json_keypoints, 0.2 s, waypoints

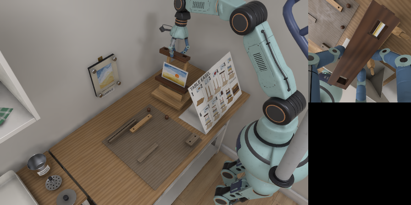R 528 -210 1127, 3 22 -97, -22 -95 -23, 47, tips 0 -37 147, 22 18 145, -23 18 144. Base. Camera 185 776 1862, 30 -61 -73, -91 -42 -2
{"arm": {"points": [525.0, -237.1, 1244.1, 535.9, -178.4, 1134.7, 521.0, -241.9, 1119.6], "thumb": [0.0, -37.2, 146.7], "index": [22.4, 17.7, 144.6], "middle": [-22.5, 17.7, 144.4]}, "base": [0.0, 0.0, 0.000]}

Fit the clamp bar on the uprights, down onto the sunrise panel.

{"arm": {"points": [525.1, -238.5, 1243.9, 534.5, -186.8, 1132.8, 523.0, -236.5, 1121.1], "thumb": [0.0, -22.5, 142.3], "index": [16.5, 9.7, 141.7], "middle": [-16.8, 9.7, 141.6]}, "base": [-0.2, 0.0, 0.000]}
